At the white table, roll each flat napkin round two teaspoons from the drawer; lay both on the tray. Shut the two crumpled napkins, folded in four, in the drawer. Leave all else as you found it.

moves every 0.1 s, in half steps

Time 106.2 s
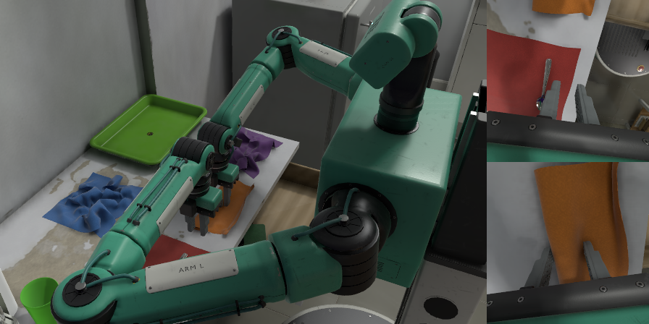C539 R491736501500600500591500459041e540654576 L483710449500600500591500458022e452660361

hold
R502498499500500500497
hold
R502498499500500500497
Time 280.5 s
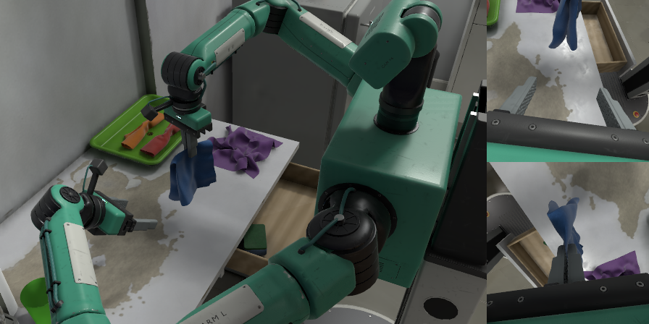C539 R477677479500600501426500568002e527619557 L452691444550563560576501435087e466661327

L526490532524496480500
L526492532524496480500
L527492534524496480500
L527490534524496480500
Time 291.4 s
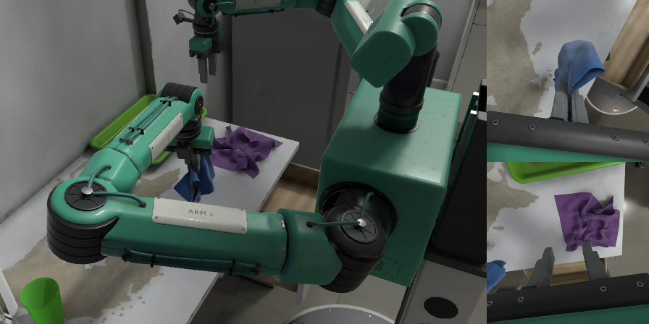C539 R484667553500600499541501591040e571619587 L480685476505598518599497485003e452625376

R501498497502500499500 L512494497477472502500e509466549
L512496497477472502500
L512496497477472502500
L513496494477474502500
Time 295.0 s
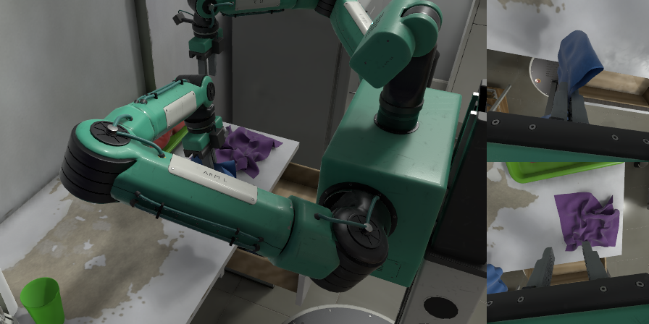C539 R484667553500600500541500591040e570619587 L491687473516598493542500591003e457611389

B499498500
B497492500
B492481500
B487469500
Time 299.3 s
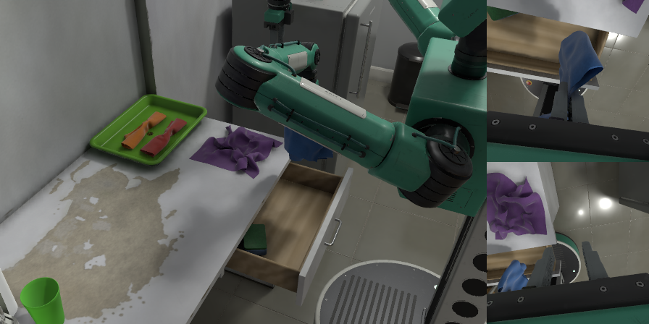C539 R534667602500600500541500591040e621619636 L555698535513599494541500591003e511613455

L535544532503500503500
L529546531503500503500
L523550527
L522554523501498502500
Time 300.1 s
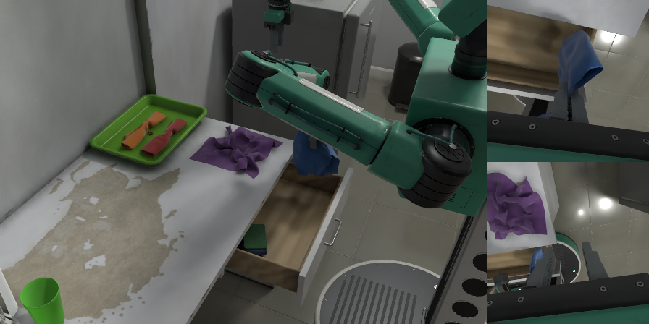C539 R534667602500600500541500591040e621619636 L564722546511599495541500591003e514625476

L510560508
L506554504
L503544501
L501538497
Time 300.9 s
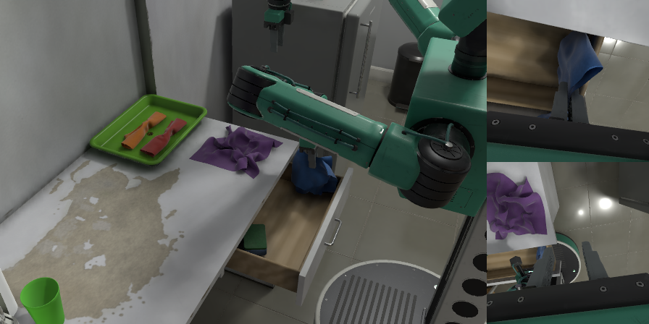C539 R534667602500600500541500591040e621619636 L564740546511599495541500591003e515636481

L494530487505500497500
L492528484509500496500
L492528477511500495500
L490528474511500495500
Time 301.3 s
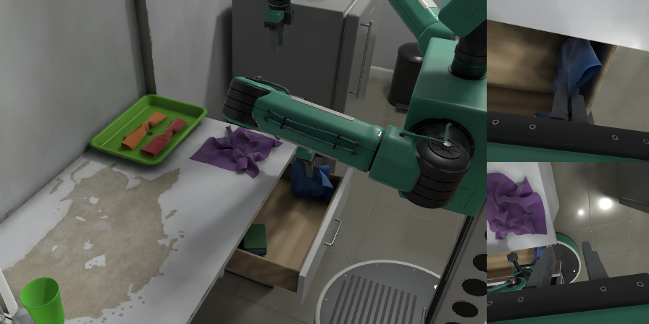C539 R534667602500600500541500591040e620619636 L562747542514599501541493591003e512640477

L487528471511500495500
L486526469511500495500
L487524471511500495500
L487524473511500495500e483516464
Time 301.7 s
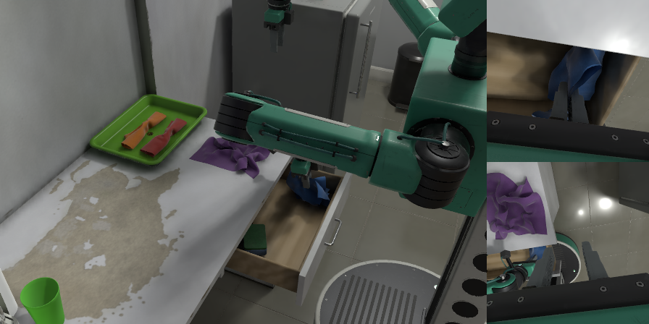C539 R534667602500600500541500591040e621619636 L559753537518598509541484590003e508645469

L488522475511500495500
L489520476513500494500
L492520477513500494500
L490520478515500493500
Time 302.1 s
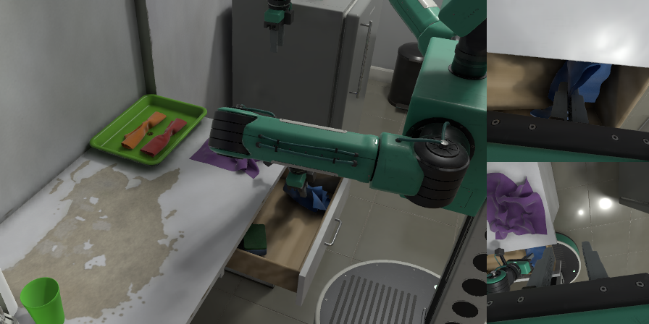C539 R534667602500600500541500591040e621619636 L557757532522596518540475588003e504648460

Re497502499 L490518478515500493500e485538443
L492518477513500494500e485554434
L490516478513500494500
L491514480513498494500
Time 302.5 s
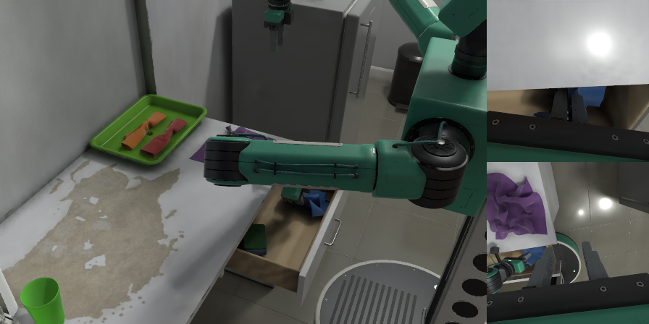C539 R534667602500600500541500591040e621619636 L555761528526593527539465585003e502657448

L492514482513500494500
L492512484513500494500
L496508486
hold
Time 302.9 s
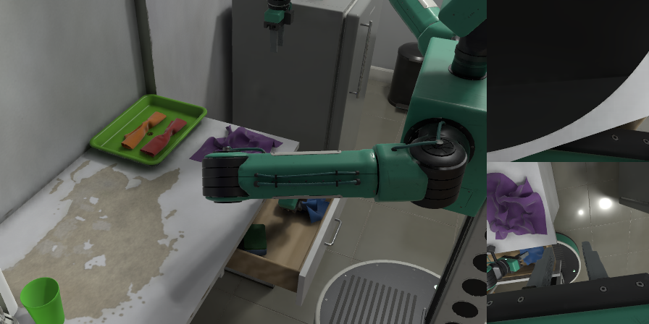C539 R534667601500600500541500591040e621619636 L553763525529590533537458583003e501661440

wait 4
L502498499
hold
hold
hold
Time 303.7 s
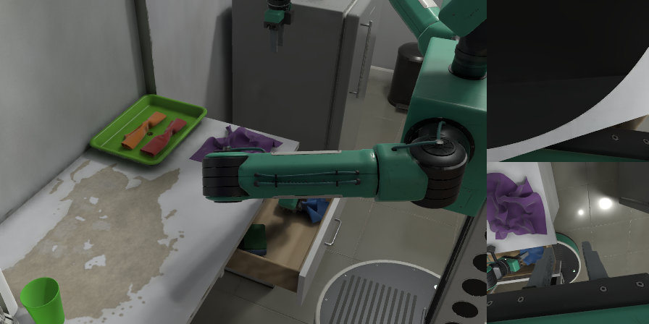C539 R534667602500600500541500591040e621619636 L554763525529590533537458583003e501661440

L500498496508500498500
L498500492514500496500
L498500490516500492500
L496498491515500493510e501524455
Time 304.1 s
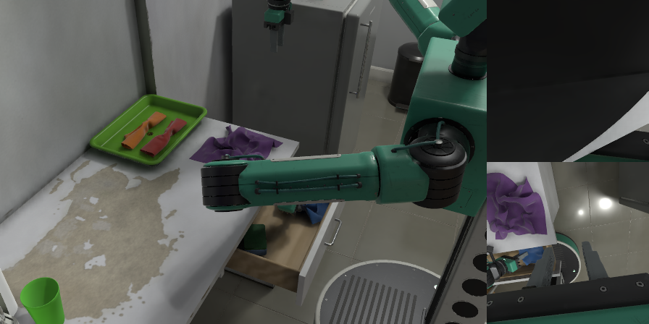C539 R534667602500600500541500591040e621619636 L553763524531586540536451579003e501663434

L497496493511500495500
L499498489505500497512
L498496490
L498496490502500499500
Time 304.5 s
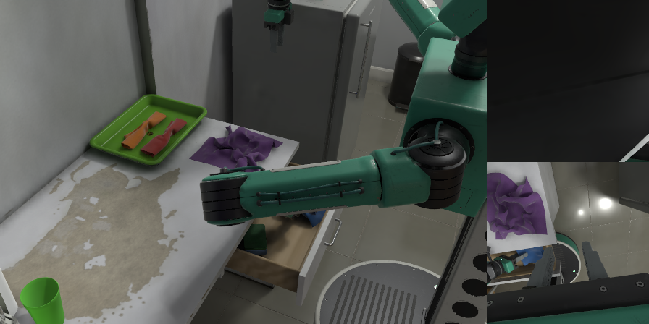C539 R534667602500600500541500591040e621619636 L552763523533584544535446577025e501665428

L497496488
L498498486
L497498484
L496498482e503508477
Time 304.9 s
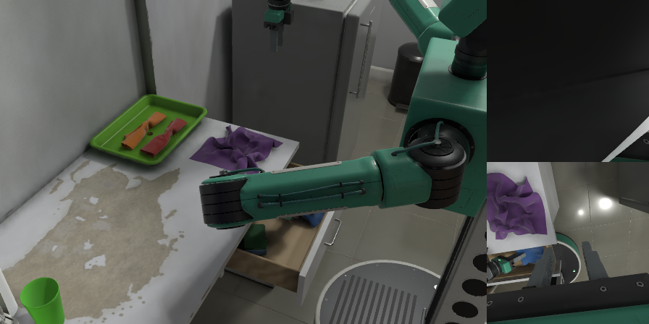C539 R534667602500600500541500591040e621619636 L551763520533583544535445576025e501664425

L495498480e505514472
L495498480e506516469
Le502508481
hold
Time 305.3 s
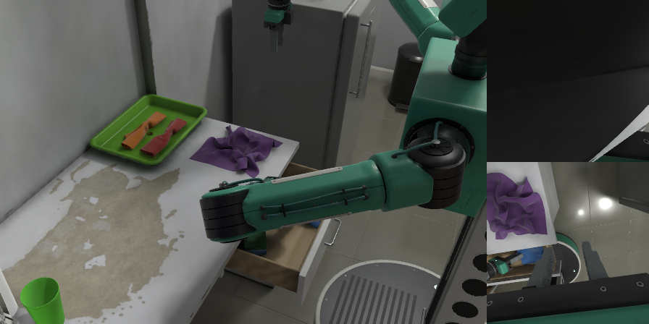C539 R534667601500600500541500591040e621619636 L550762517533583544535445576025e502667419

L502500499
hold
L500498496
L497488488496500502500
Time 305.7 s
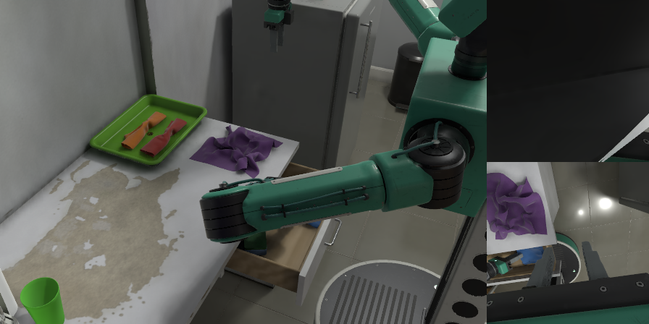C539 R534667602500600500541500591040e621619636 L550762517533583544535445576025e502667419

L494476478491500504500
L494468478489500505500
L496464482489500505503
L499458489484498509500e494454520
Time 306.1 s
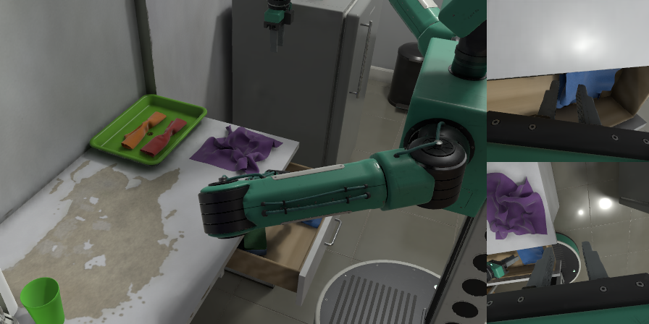C539 R534667601500600500541500591040e621619636 L549758513531587539536451579025e502661417

L502448495480498514505
L506440499478500514500
L507438501480500514504
L506436504481498515500
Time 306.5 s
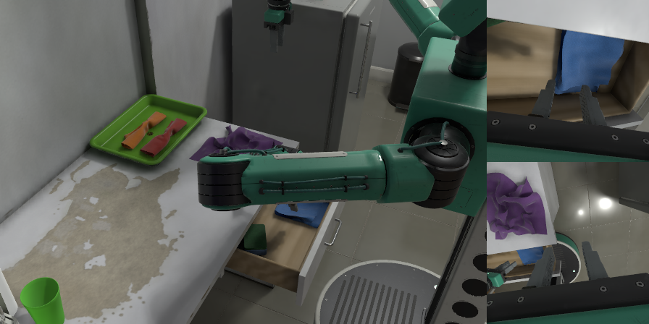C539 R534667602500600500541500591040e621619636 L549747512523594527539466586035e500649425

L506436504481498515500e504432556
L504442505480498514500
L505446506483500515503
L504450509484500514500
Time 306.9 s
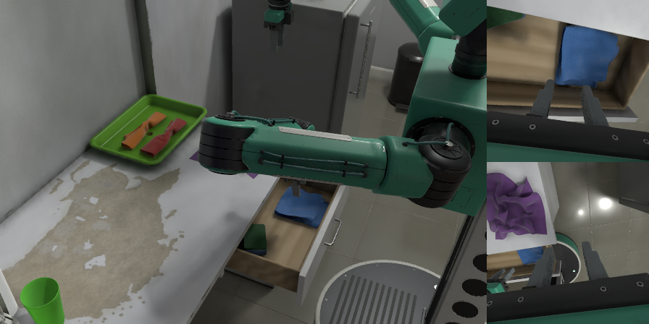C539 R534667602500600500541500591040e621619636 L550733514511599512541485590038e501636436

L504450509486500513500
L503452512486500513500
L505458511486500513500
L503474507
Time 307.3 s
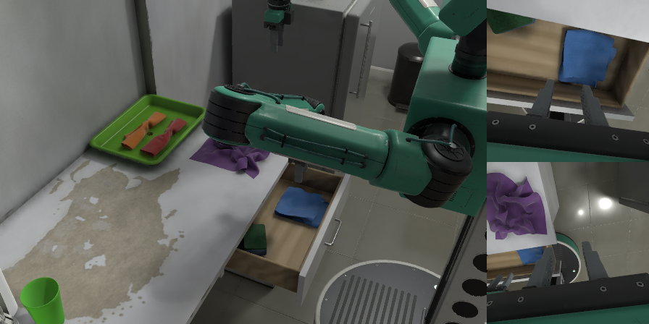C539 R534667602500600500541500591040e621619636 L551723516501600502541498591038e504626446

L503490501497500503500
hold
hold
R503528479 L471490509e502492490
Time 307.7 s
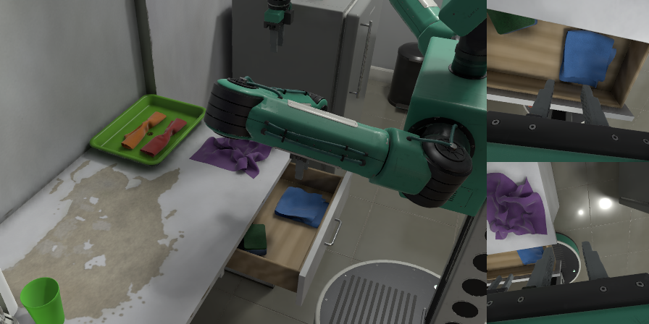C539 R534667602500600500541500591040e621619636 L551722516500600500541500591038e505625447

R505560463 L444480521
R505576454 L430476525
R502570453 L434480524
R505568454 L441486520
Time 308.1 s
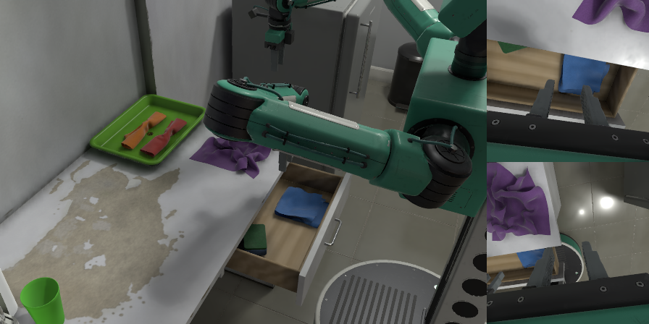C539 R535680595501600500541500591040e618624636 L539719521500600500541500591038e505624443

R506566455e477518497 L449490519
R504566456e473516495 L454496519
R502562457501502502497 L456500518
R502562457 L460502518
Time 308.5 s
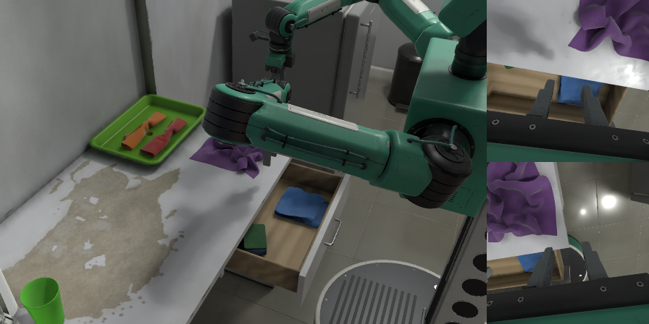C539 R536696584500600500541500591037e613628635 L527717526500600500542500591038e504626443

R503560459 L462502518500500500497
R504558461 L465506516e499510512
R504554461 L469508514500500500497e499510512
R502554462 L474512514e499514512
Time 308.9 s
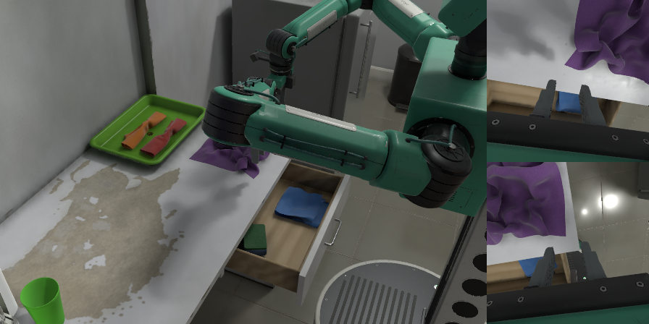C539 R536708576500600500542500591037e607632634 L519719530500600500542500591034e504627445

R502554462500500500497 L477514513e498518510
R500550462 L487510506e499512507
R502544466
R503528477
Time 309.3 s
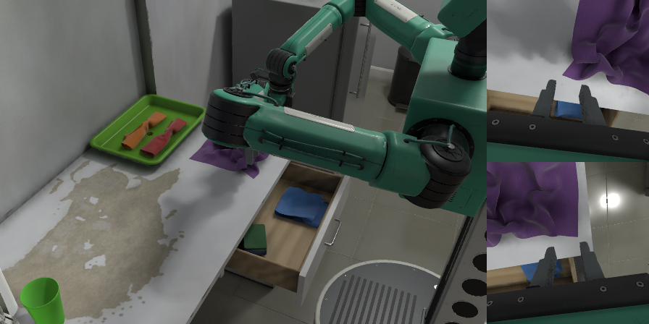C539 R536720569500600500542500591034e600637631 L516721531500600500542500591034e503629446

hold
hold
hold
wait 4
R503498501
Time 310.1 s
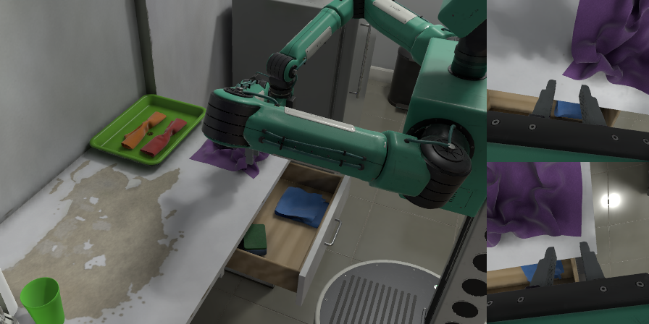C539 R536721568500600500542500591034e600638631 L516721531500600500542500591034e504629446

hold
hold
hold
R502512504500500500496 L502512504500500500496
R501526511 L503528505
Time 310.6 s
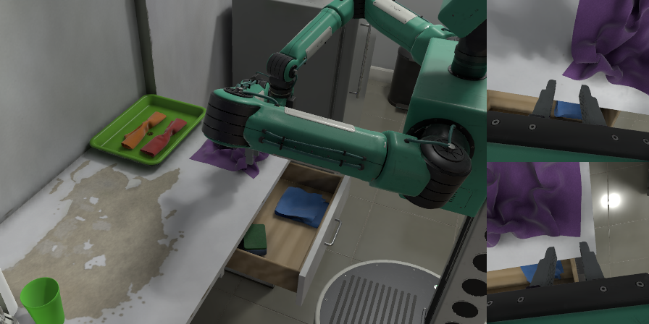C539 R537722569500600500542500591030e600639631 L516722532500600500542500591030e503630446

R501534513500500500496 L503534507500500500496
R501532511 L503532505
R503528505500500500496e495510498 L502528504501500502496
R502526504 L503526501
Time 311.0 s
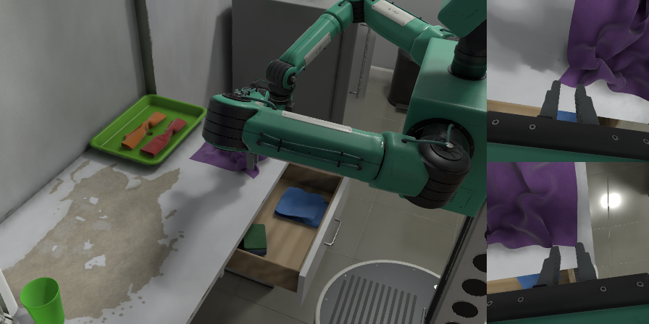C539 R537729571500600500542500591022e600642631 L516729533500600500542500591022e503634449

R500524500501500502496 L502526499502500499496
R502524499 L500524500
R501522497500500500496 L499522498500498500496
R501518497 L503518497e501510513
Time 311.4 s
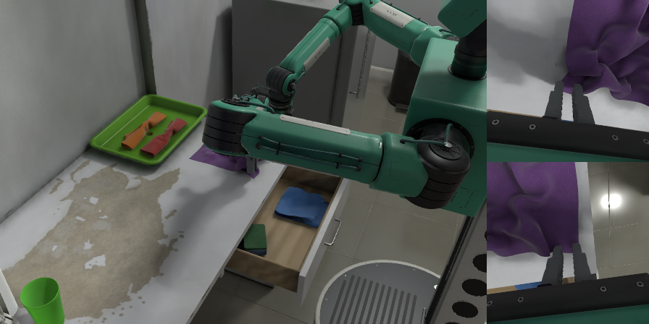C539 R537734571500600500542500591014e599644631 L516734534500600501542499591014e503638450

R502512499500500500496 L504514498500500500496
R502510499 L502508499
R502506499500500500497 L501506497500500500497
R501504497 L499504498
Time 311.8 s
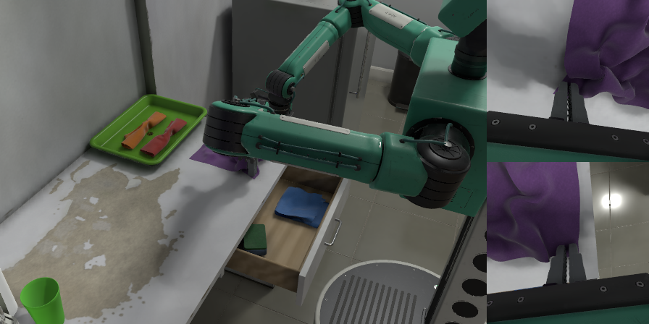C539 R536737571500600500542500591005e599646631 L517737533500600500541500591003e503639451

R502502499500500500497 L501502497501500502497
L500500496
R502502499 L498500492
R501502497 L496500486
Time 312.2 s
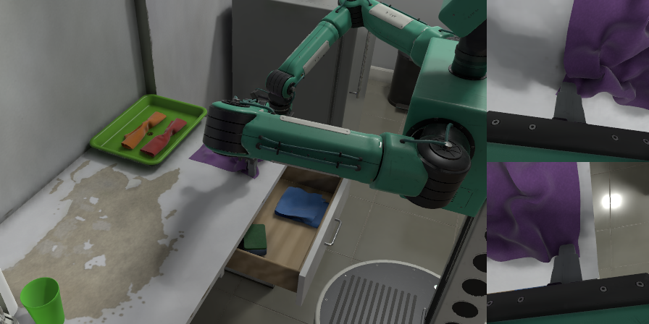C539 R536737571500600500542500591000e599646631 L516737533500600501541500591000e503639451

L496500482
R501502497 L495500480
R500502496 L494500478
L493500475
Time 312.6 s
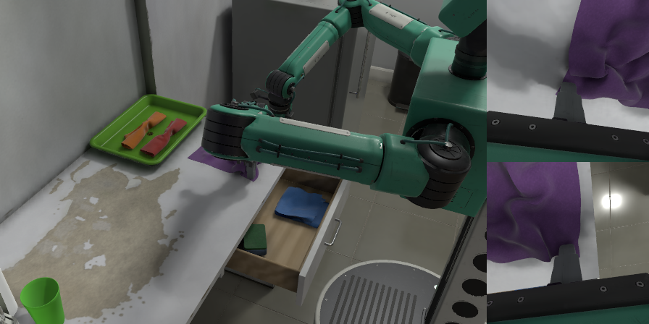C539 R536737571500600500542500591000e598646631 L515737529500600501541500591000e502639447

R500502496 L493500470
L491500467
R500502496 L489500466e497496475
R500502496 L488500464e497494470
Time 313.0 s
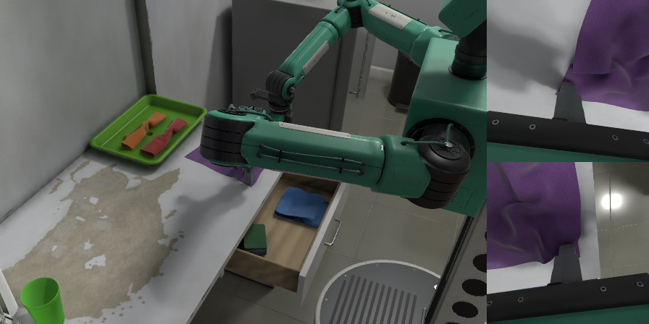C539 R536737571500600500542500591000e598646631 L513737523500600501541500591000e501638441

R500502496 L490500463e497500470
R500502496 L490500463e498498466
L495500474
hold
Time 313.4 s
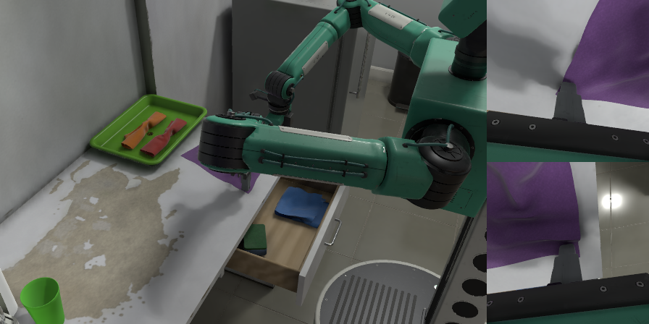C539 R536737570500600500542500591000e598646630 L511737516500600501541499591000e501637435

hold
hold
hold
R502496499 L500494500
R502488499502500499511 L500488500500500500511
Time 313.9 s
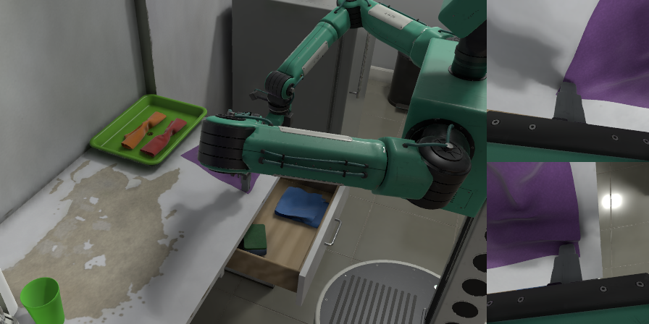C539 R536737570500600500542500591000e598646630 L511737516500600500541500591000e501636435

R501486497 L501486502
R499488494500500500519 L503488503500500500517
R496492491 L504492505
R492494488500500500511 L504494509500500500511
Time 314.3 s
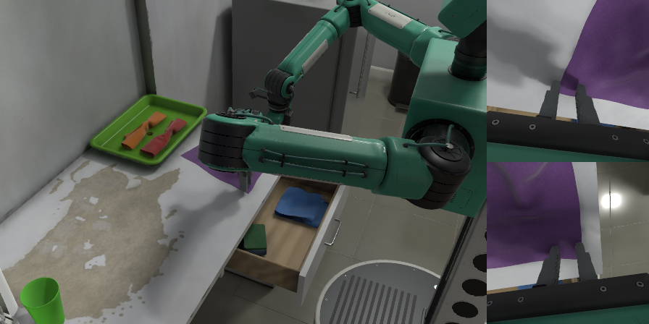C539 R535735569500600500542500591023e597645630 L511735517500600500541500591023e501635435

R490496483 L506496513
R489496481 L506496513
R494498487 L506498508
hold
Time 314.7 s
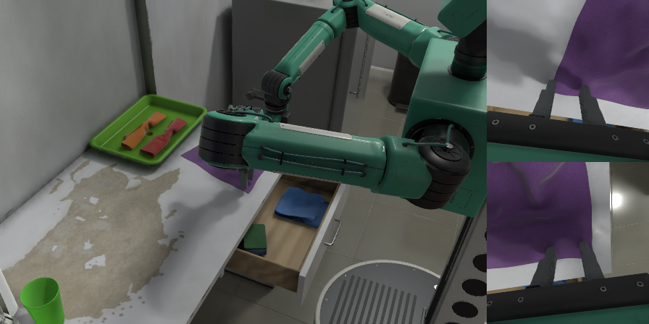C539 R533734566501600500542500591034e594645628 L512734520500600500541500591034e501636437

hold
hold
R506502499 L505502502
R513506499501500502503 L511506504500500500503
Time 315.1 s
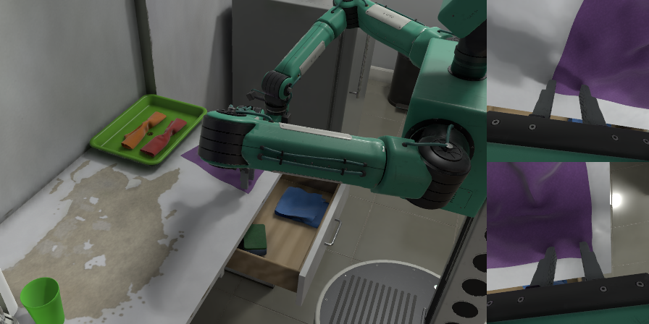C539 R534735566500600500542500591034e594645628 L513735520500600500541500591035e501636438

R513506500 L513508505
R511506499 L511508504
R504506500 L505506502
R502506499 L502506499
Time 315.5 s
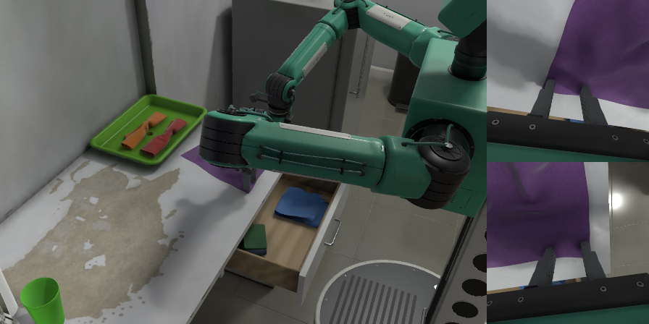C539 R536737566500600500542500591037e595646629 L514737521500600500541500591037e501637439

L501504497
R501502497 L501504497
R502502499500500500497 L501502497500500500497
R502502499 L501502497500500500496
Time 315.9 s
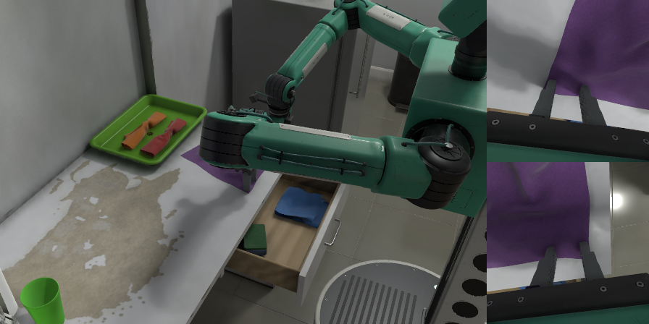C539 R536737566500600500542500591034e595646629 L515737521500600500541500591033e501637439

hold
L502502499500500500503
hold
hold
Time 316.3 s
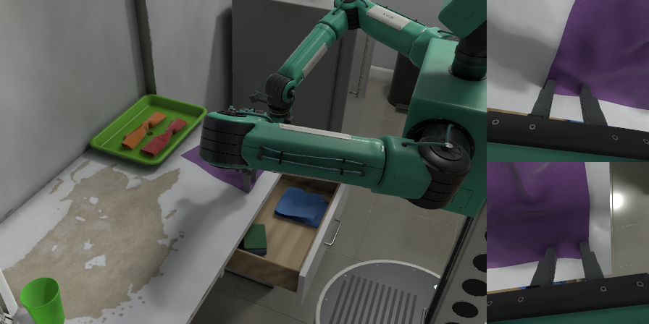C539 R536737566500600500542500591034e595646629 L515737521500600500541500591036e501637439

R501502497500500500497 L502502499500500500496
R500502496500500500496 L503502501
R500502496502500499496 L503502503500500500496
R500502496 L503502503500500500496
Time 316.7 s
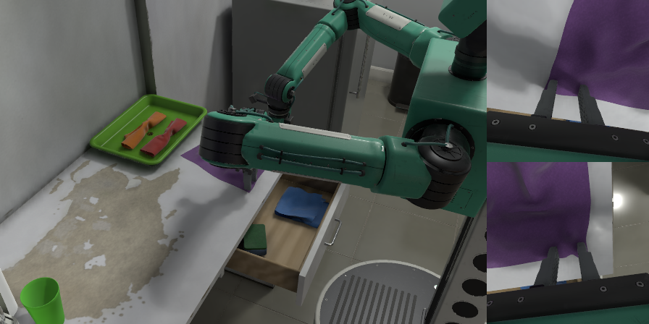C539 R535737565500600500542500591027e595646628 L515737522500600500541500591028e501637440

R500502496500500500496 L503502503500500500496
R500502496 L503502503500500500496
R500502496500500500496 L503502503500500500496
R499502494 L503502503500500500496
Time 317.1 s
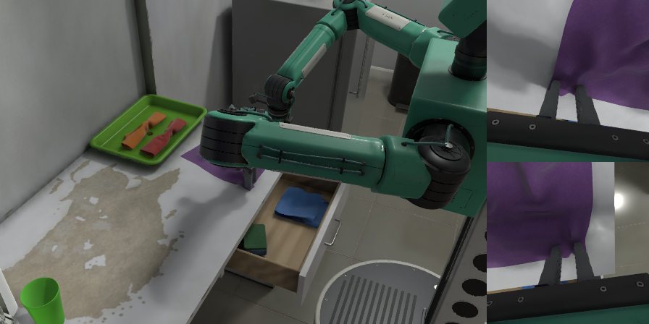C539 R535737565499600500542500591019e594647628 L515737522500600500541500591020e501638441

R499502494500500500496 L503502503500500500496
L503502503500500500496
R500502496502500499496 L503502503500500500496
R499502494 L503502503500502500496
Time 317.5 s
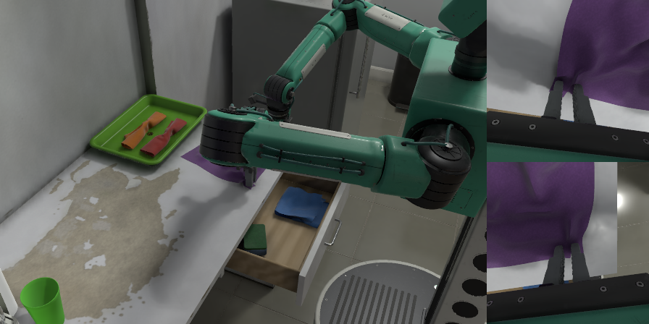C539 R535737564500600500542500591011e593647628 L515737523500600500541500591013e501638442

R499502494500500500497 L503502503500502500496
R499502494 L505502502500500500497
R501502497500500500497 L505502502500500500497
L503502501500500500497
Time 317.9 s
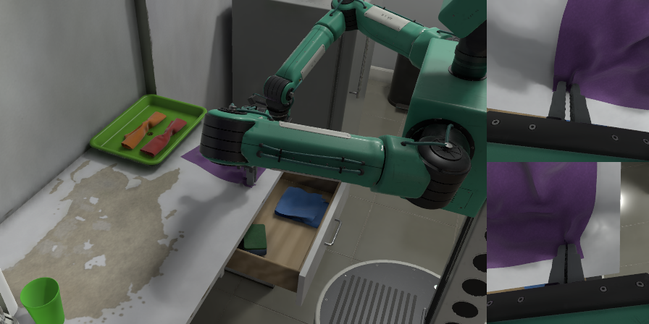C539 R534737563500600500542500591002e593647627 L516737524499600500541500591003e502638442

L502502499
L502502499500500500497
hold
R502498499 L501498497
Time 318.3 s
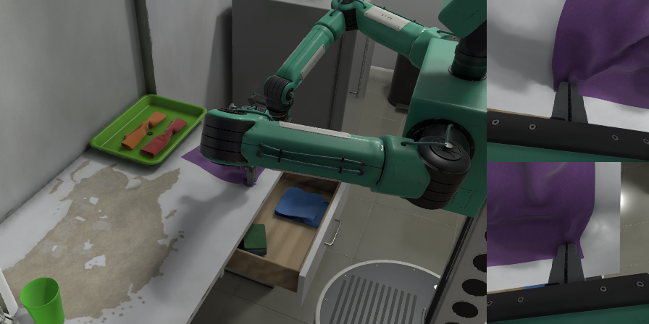C539 R534737563500600500542500591002e593647627 L516737524500600500541500591002e502638442

R499488498 L501488497e501488497
R497476499e496484495 L499476498
R497466497 L499466498500500500505
R495460498 L498460496
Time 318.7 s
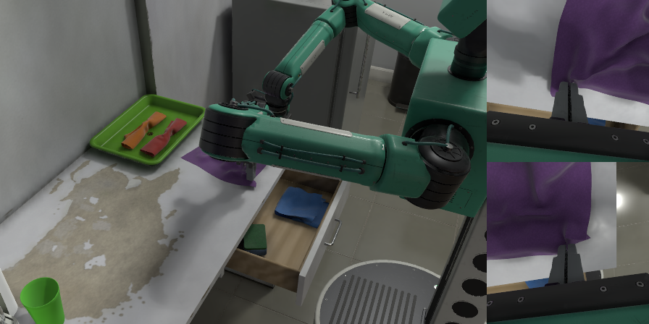C539 R533732563500600500542500591002e593644627 L515732524499600500541500591002e502635442

R491456500 L495454498
R490450502 L489448501
R488442503 L487440501
R488434503 L487436501e505468487
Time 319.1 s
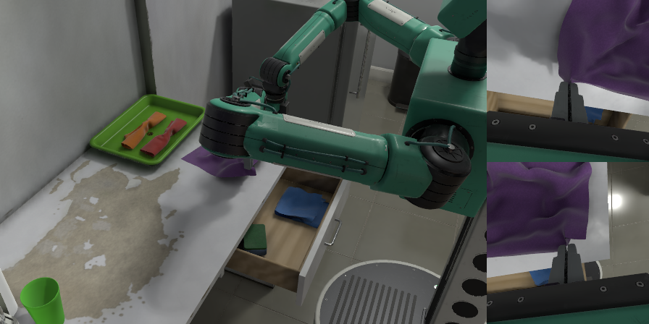C539 R531721564500600500542500591002e594639627 L513721524500600500541500591002e503630438

R487430501 L487430501e506466489
R489430501 L489430501e507470490
R493434499 L490432498e508472488
R495432498 L492434497e508472488
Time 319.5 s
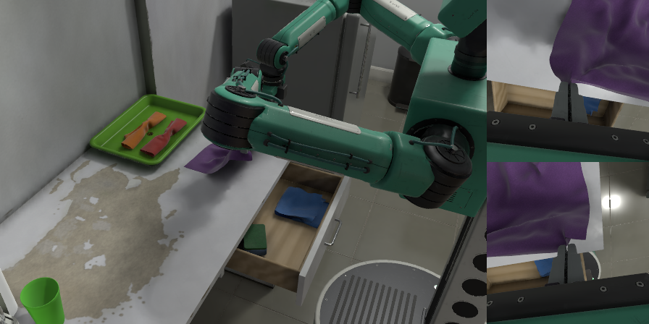C539 R529707564500600500542500591002e595632627 L510707524500600500541500591002e504623436

R497434497 L496434495e508472488
R497434495 L499436494e508474488
R499434494 L499434494e509474487
R499434494499500498500 L499432494e510472489
